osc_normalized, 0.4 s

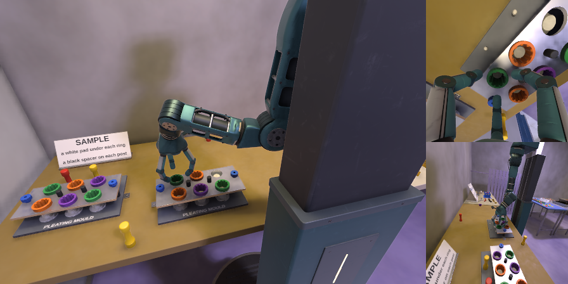R 223 297 92, 0 0 -100, -97 -23 0, 61, tips 0 -39 152, 33 19 152, -34 19 152. Base. Camera -341 284 511, 85 -18 -49, -23 -97 -3

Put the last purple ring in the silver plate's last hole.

[0.253, -0.384, 0.052, 0.006, -0.001, -0.219, 0.17, 0.000, 0.000, 0.000, 0.000, 0.000, 0.000, 0.000, 0.000, 0.000, 0.000, 0.000, 0.000]
